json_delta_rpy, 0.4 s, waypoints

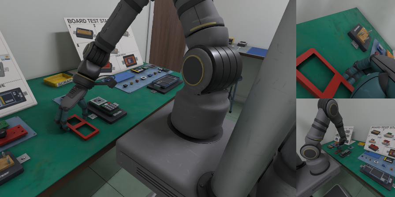R 361 174 12, 0 0 -100, -1 100 0, 48, tips 12 7 105, 18 67 105, 4 68 105. Base. Camera -38 381 341, 49 -72 -49, -80 -60 9

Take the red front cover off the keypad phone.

{"arm": {"position": {"x": 4.6, "y": -10.2, "z": 31.3}, "rotation": {"roll": -0.1, "pitch": 0.0, "yaw": 0.0}, "grip": 0.81, "thumb": {"thumb_x": 0.1, "thumb_y": -10.3, "thumb_z": 0.0}, "index": {"index_x": 0.0, "index_y": 12.0, "index_z": 0.0}, "middle": {"middle_x": 0.0, "middle_y": 12.3, "middle_z": 0.0}}, "base": {"forward": 0.1, "left": 0.0, "turn_left": 0.0}}
